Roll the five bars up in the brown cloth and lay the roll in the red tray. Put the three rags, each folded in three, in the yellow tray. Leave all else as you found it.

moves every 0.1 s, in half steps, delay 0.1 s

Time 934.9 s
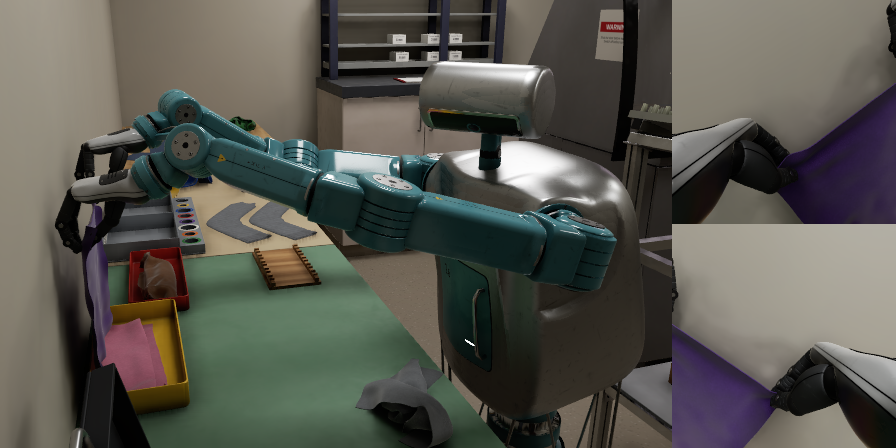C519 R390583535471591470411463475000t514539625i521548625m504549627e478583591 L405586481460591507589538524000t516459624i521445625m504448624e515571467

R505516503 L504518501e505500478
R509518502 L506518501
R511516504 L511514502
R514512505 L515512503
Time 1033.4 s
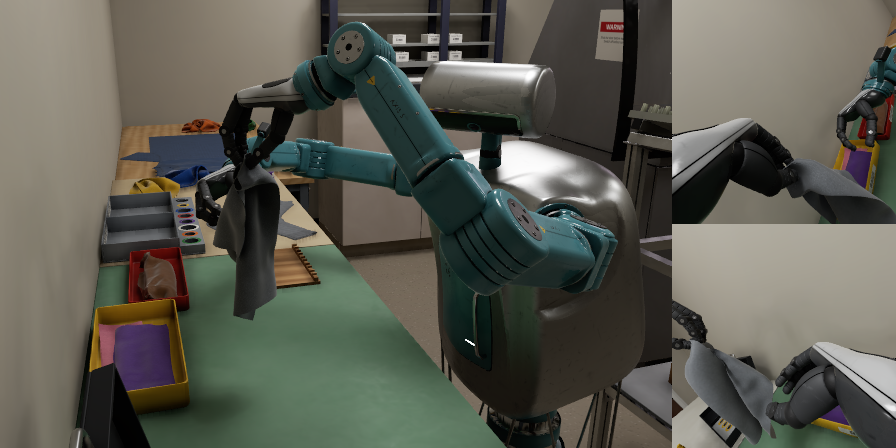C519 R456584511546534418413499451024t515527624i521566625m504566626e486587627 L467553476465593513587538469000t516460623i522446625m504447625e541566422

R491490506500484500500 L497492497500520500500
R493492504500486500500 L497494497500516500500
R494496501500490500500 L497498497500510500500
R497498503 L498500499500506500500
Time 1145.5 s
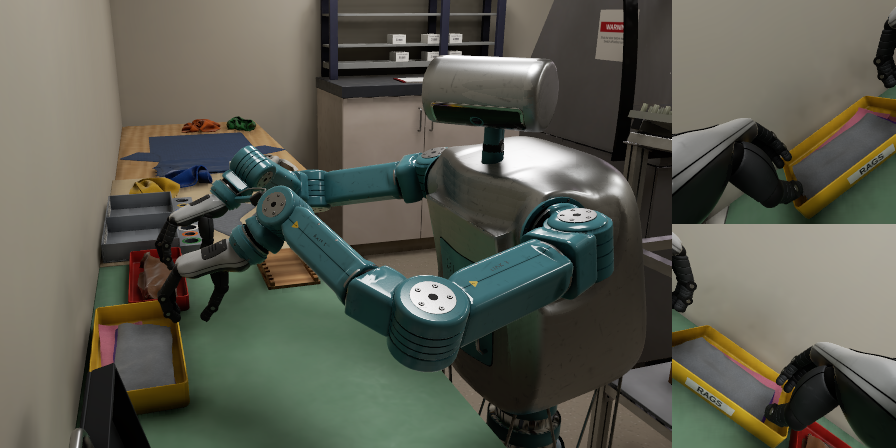C519 R429616538483596477406477474030t515524624i521569625m504570625e485604619 L443616485474596511594523526031t515476624i521430625m504430625e527597434

R536478522t500493500i500507500m500507500 L545478491t500508500i500493500m500493500
R536478522t500498500i500501500m500501500 L546478493t501503500i500498500m500498500
R536478522t500493500i500506500m500506500e508484527 L546480493t501507500i500493500m500493500
R536478522t500498500i500501500m500501500 L544480494t500502500i500498500m500498500
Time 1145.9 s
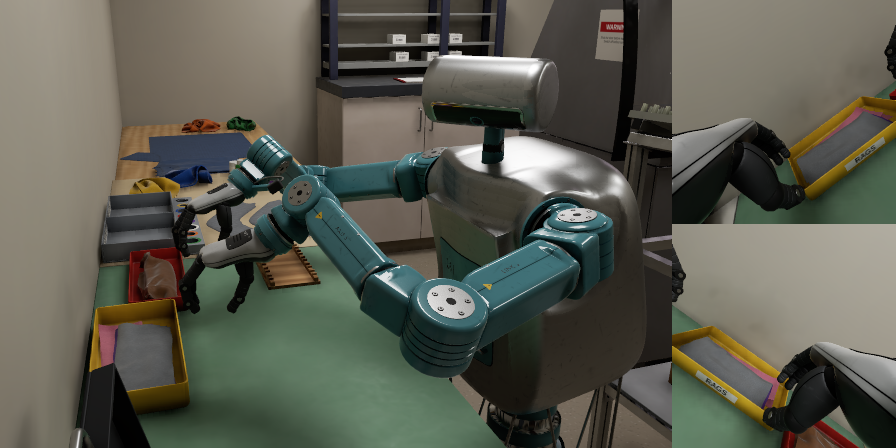C519 R436612542483596477406477474041t515519624i521575625m504575625e487602624 L452611483473596510594523526043t515482624i521424625m504424625e530596429

R536480522t500493500i500506500m500507500 L545480491t500507500i500493500m500493500
R536480522t500498500i500501500m500501500 L545478491t500502500i500499500m500499500
R536478520t500493500i500507500m500506500 L546478493t500507500i500494500m500494500e520484479
R536478522t500498500i500502500m500501500 L544480494t500502500i500499500m500498500
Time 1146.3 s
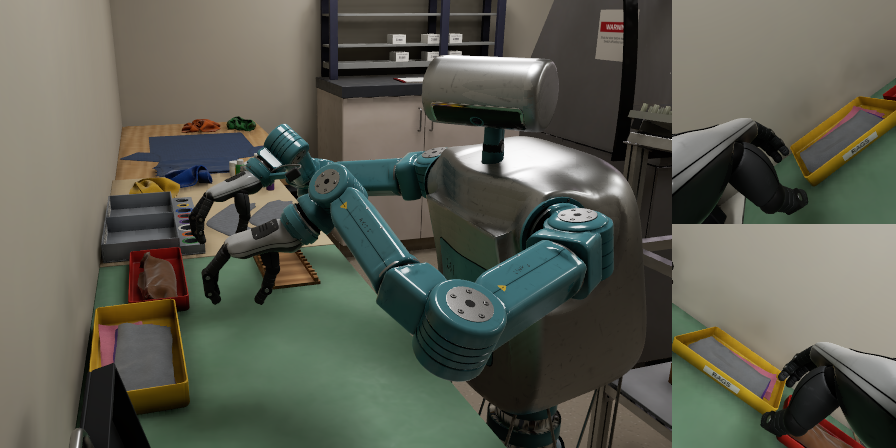C519 R444607547483596477406477474050t515514625i521579625m504580625e489600629 L462607482473596511594523526054t515487624i521419625m504419625e534594425

R534480521t500493500i500507500m500507500 L542480494t500507500i500493500m500493500
R527484518t500498500i500501500m500502500 L535484494t500502500i500498500m500498500
R519488510t500494500i500506500m500507500 L523488494t500506500i500493500m500494500
R510494506t500490500i500510500m500510500 L512494497t500508500i500492500m500492500
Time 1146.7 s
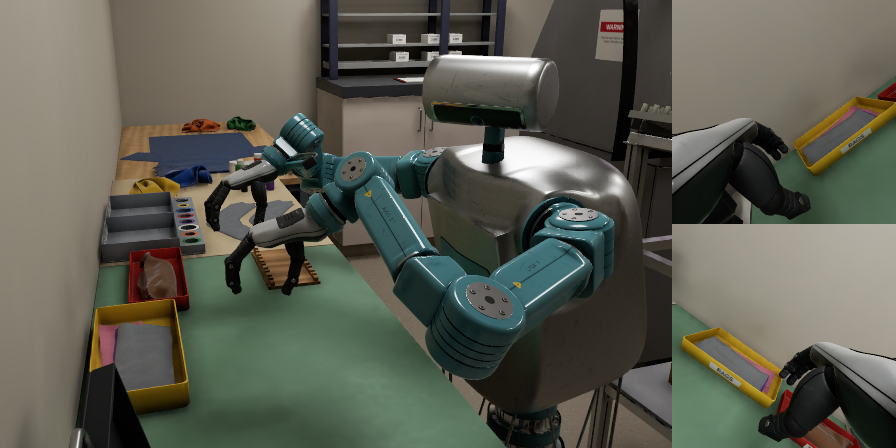C519 R451603552483596477406477474060t515509625i521584626m504585625e491597633 L471603480473596510594523526064t515493624i521414625m504414625e538592421

R505498503 L506498501
hold
hold
hold
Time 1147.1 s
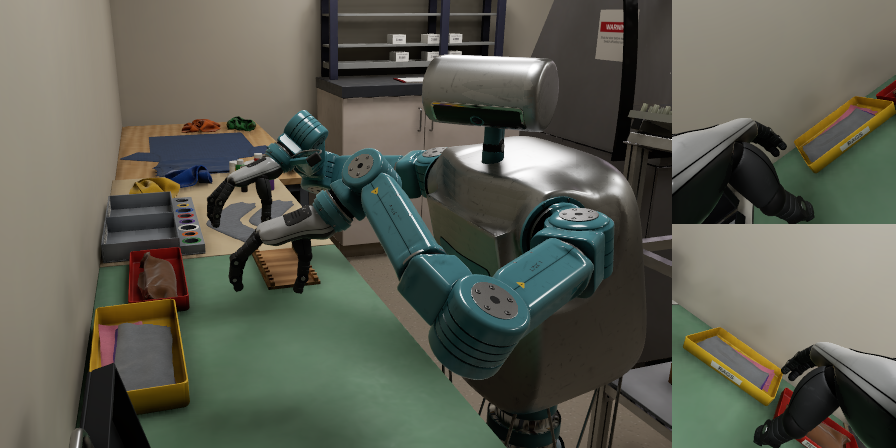C519 R453602552483596477406477474079t515500625i521594626m504594626e491597634 L473602480474596510594523526079t515500624i521406625m504406625e539591421

hold
hold
hold
hold
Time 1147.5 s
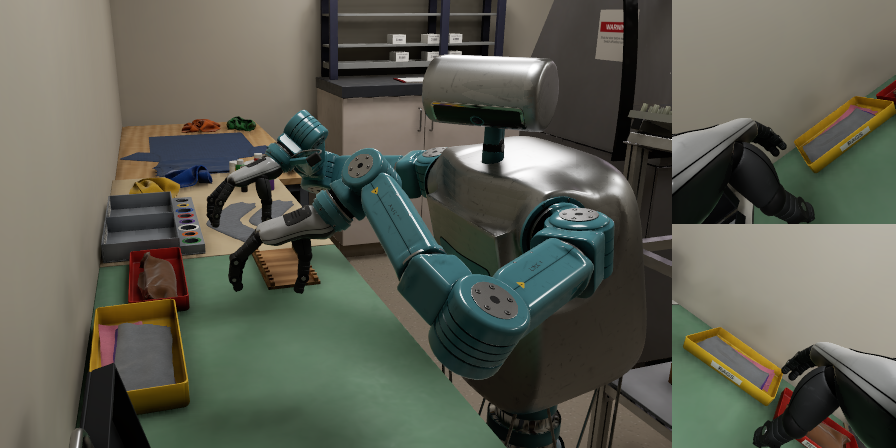C519 R453602552483596477406477474080t515499625i521594626m504594625e491597634 L473602480474596510594523526080t515501624i521406625m504406625e539591421

hold
hold
hold
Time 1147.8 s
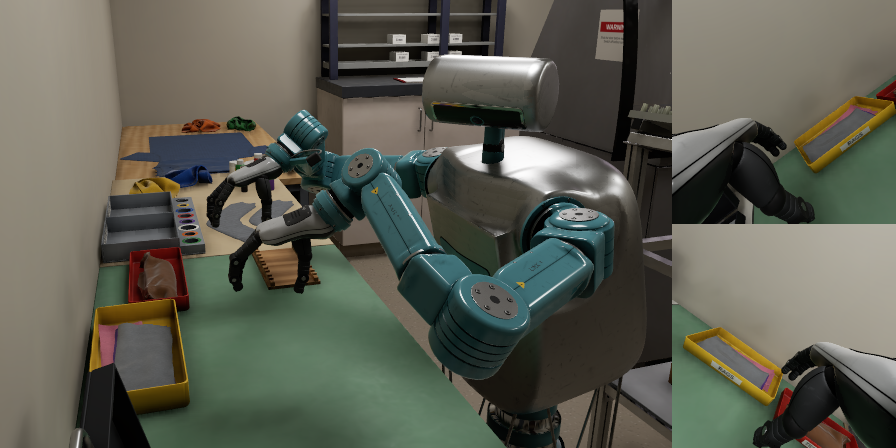C519 R453602552483596477406477474080t515499625i521594626m504594625e491597634 L473602480474596510594523526080t515501624i521406625m504406625e539591421

hold
hold
hold
hold
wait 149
done
